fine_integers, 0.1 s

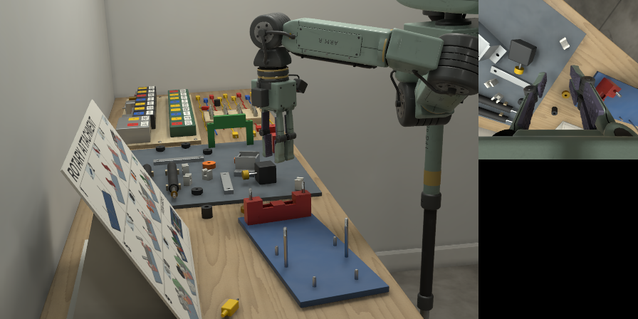R 624 83 104, 0 1 -100, -36 93 1, 41. Base. Camera 1058 1336 483, -26 -92 -29, -96 29 -5
62408,8325,10377,-5773,30822,127,4084,0,0,0

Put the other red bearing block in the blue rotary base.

60477,2652,10377,-8177,30286,-3,4085,0,0,0
